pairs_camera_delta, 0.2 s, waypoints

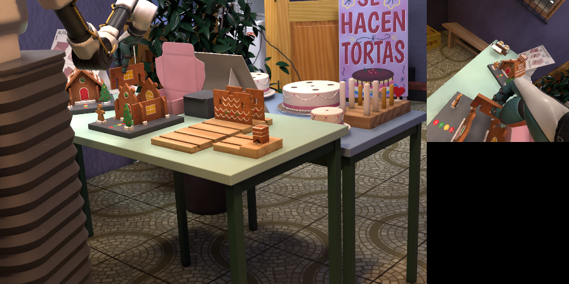R -314 -250 2118, -3 97 24, -71 -19 68, 2, tips 15 36 125, 24 53 126, 5 54 125, -10 40 61, -21 38 55. Base. Camera 536, -7 -96 -29

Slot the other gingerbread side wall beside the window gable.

position x=+2 y=+11 z=+2 rotation rx=+0.4 ry=+0.4 rz=+0.0 grip=-2 thumb thumb_x=+3 thumb_y=+26 thumb_z=-11 index index_x=-3 index_y=-13 index_z=-5 middle middle_x=+0 middle_y=-10 middle_z=-6 ring ring_x=+0 ring_y=+0 ring_z=+0 little little_x=+1 little_y=+0 little_z=+0 | base forward=+0 left=+0 turn_left=+0.0
